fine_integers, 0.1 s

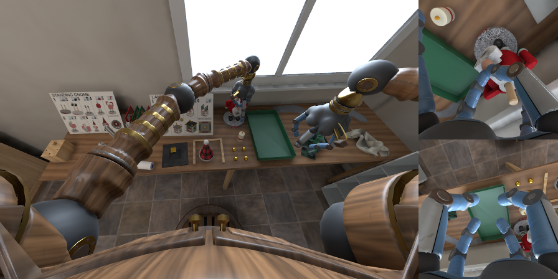R 422 -405 377, 0 1 -100, 82 57 0, 54, tips 0 -36 179, 37 0 179, 0 37 179, -37 0 179. L 800 -203 218, 8 2 -100, -2 100 2, 0, tips 0 9 178, 129 0 170, 1 -8 178, -129 0 170. Base. Head 0 57. Camera 105 -5 870, 54 0 -84, 0 -100 0
42193,-40536,37691,-14557,-27799,-79,5352,0,-3637,17924,3662,31,17871,-14,3675,17873,-3671,2,17877,79957,-20250,21750,-300,30641,246,0,0,889,17768,12870,1,17015,68,-813,17764,-12933,1,17012,0,0,0,-11,9934

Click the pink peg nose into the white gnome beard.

42268,-40541,37651,-14555,-27794,-69,5351,0,-3637,17929,3694,31,17883,-13,3726,17910,-3723,1,17913,79857,-20164,20578,-305,30661,279,0,0,476,17582,13570,1,16615,-30,-206,17470,-13533,1,16612,-7,-6,-1,-5,9935
